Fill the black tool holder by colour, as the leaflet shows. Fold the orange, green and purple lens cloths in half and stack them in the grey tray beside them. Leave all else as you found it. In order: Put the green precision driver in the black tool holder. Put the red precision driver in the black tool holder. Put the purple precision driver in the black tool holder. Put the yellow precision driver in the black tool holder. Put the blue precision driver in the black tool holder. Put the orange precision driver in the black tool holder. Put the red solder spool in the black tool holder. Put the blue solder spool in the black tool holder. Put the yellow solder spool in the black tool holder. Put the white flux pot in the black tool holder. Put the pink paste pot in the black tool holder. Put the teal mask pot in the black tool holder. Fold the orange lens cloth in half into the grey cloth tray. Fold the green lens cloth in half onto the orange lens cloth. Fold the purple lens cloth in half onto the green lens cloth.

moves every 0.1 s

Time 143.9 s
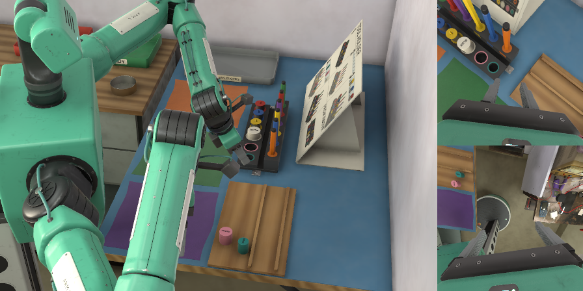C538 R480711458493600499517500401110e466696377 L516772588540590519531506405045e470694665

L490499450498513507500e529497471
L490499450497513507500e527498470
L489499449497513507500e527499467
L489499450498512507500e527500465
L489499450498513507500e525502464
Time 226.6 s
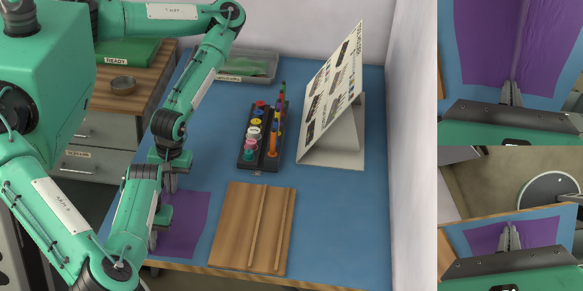C538 R460791524500600500402500518002e450720433 L469791577500600500402500518002e503704656

R499486500 L499486500
R500482500 L499484501
R500481500 L499482501
R501479500 L500479501
R501478500 L501477500
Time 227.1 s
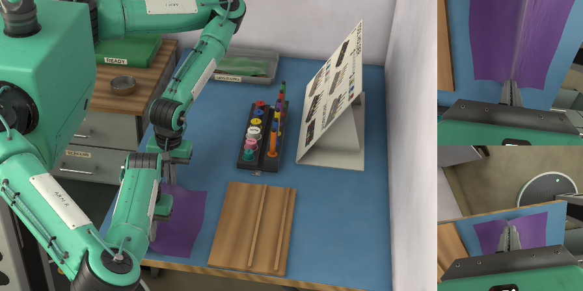C538 R460782524501600500402500518002e451715432 L469782577500600500402500518002e503698657

R502475500 L502475500
R503472499 L503472500
R504471499 L504471500e500478504
R505471499e501491499 L505471500e499478503
R507472499e503481498 L506472499e497481504
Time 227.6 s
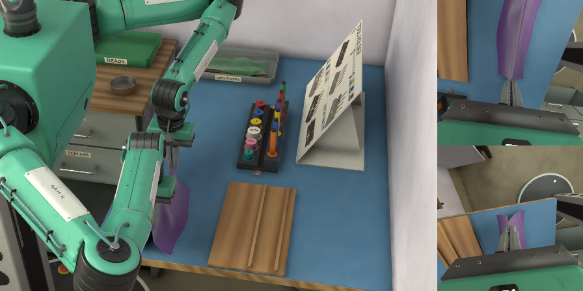C538 R462767524501600500402501518002e452708432 L471768576500600500402500518002e503688659

R509473498 L508473498e498481506
R512473498 L511473498
R512474498 L513474498
R512476497 L512476498
R511478498 L511478498
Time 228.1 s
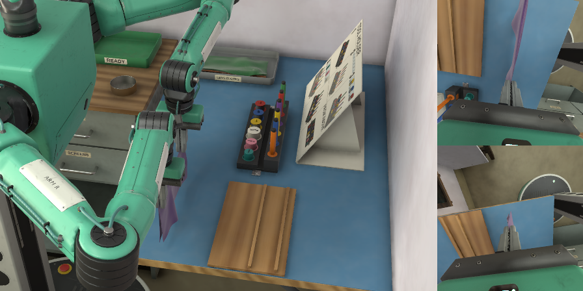C538 R468754522500600500402500518002e454697431 L477754575500600500402500518002e501679662

R509483498 L508483499
R505489499 L505489500
L502495500
hold
hold
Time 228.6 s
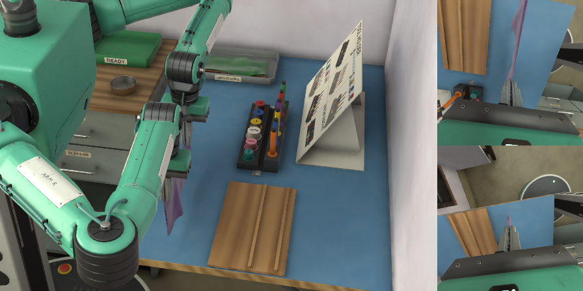C538 R471749522500600500402500518002e454695431 L480749575500600500402500518002e501676663

hold
R499499500
hold
hold
R499500500 L499500500
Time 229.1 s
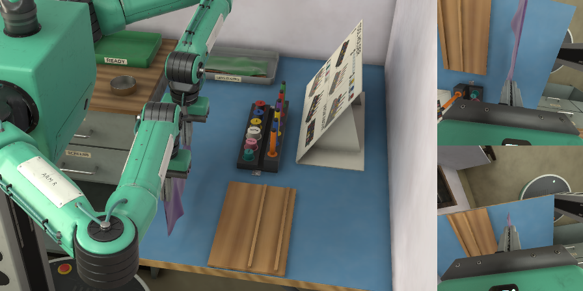C538 R471748522500600500402500518002e454695431 L480749575500600500402500518002e501676663

hold
hold
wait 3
B500500501
B501500507
B502500516
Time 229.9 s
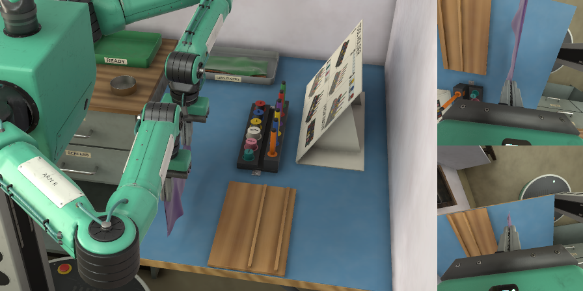C538 R471749522501600500401500517002e455695431 L480749575500600500402500518002e500676664

R500499500 B503501526
B503501535
B504502544
B505502552
B506502558
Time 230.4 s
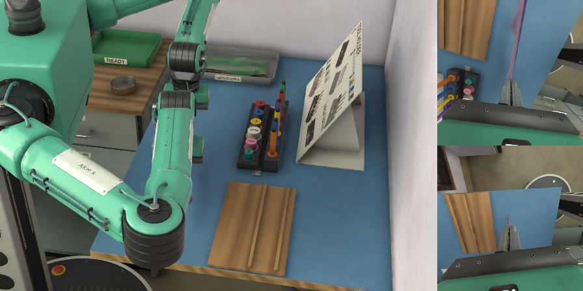C538 R479749536500600500400500503002e475695443 L480749589500600500400500504002e488676680

B506502564
B507502570
B508502576
B508503579
B508503581
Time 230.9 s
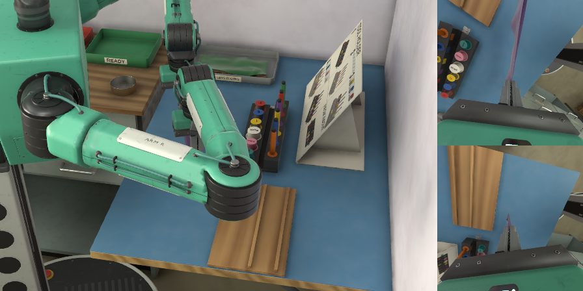C538 R488749564500600500403500477002e509695474 L475749616500600500403500477002e459676705

B508503583
B508503584
B508503583
B508503581
B508503579
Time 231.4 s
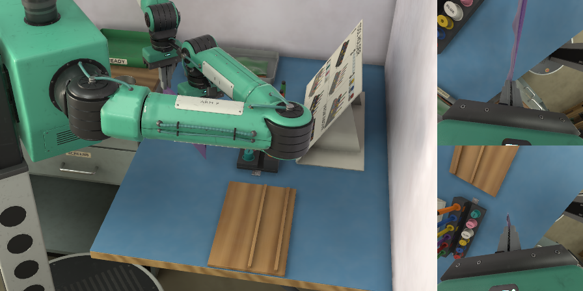C538 R489749598500600500414500449002e536695518 L460749643500600500414500449002e418676724

B508502575
B507502569
B506502564
B505502558
B505502550
